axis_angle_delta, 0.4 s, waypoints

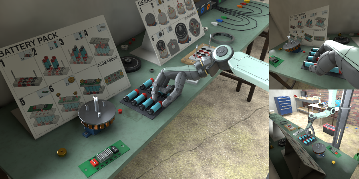R 215 415 43, -58 41 -71, 52 85 7, 12, tips 19 34 149, 21 78 150, 8 52 89, -13 48 80. Base. Camera -537 393 642, 79 12 -60, 14 -99 -1

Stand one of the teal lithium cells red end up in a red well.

position: -1.0 0.6 -1.9; rotation: 0.48 -0.49 -0.73 0.1; gripper: 1.2; thumb: 0.0 0.0 0.0; index: 0.0 0.0 0.0; middle: 0.0 0.0 0.0; ring: 0.0 0.0 0.1
